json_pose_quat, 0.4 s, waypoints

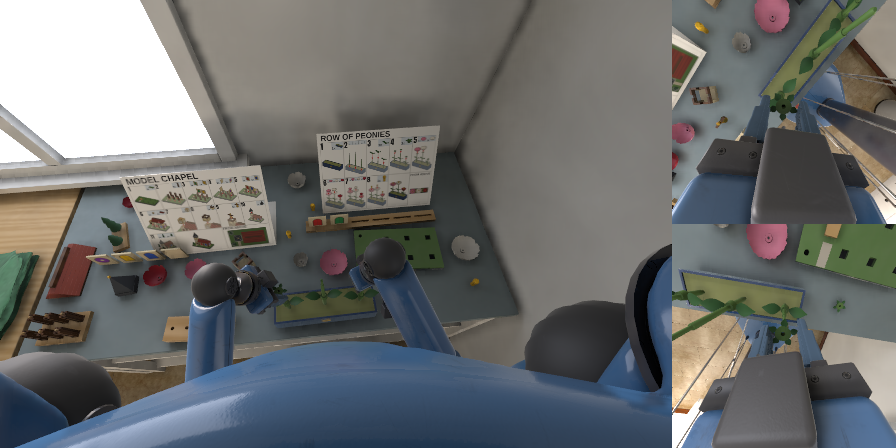R 316 -101 239, 13 5 -99, 35 -94 0, 37. L 306 123 249, 18 -31 -93, -86 -50 0, 39. Base. Camera 95 -6 946, 49 -4 -87, -9 -100 0
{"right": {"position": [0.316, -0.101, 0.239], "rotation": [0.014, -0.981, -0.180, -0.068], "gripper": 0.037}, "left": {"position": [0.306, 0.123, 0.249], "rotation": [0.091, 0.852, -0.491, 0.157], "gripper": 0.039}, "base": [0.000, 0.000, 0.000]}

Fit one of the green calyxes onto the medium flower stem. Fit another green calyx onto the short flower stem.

{"right": {"position": [0.316, -0.101, 0.231], "rotation": [0.014, -0.981, -0.181, -0.066], "gripper": 0.000}, "left": {"position": [0.306, 0.123, 0.243], "rotation": [0.092, 0.850, -0.494, 0.156], "gripper": 0.029}}
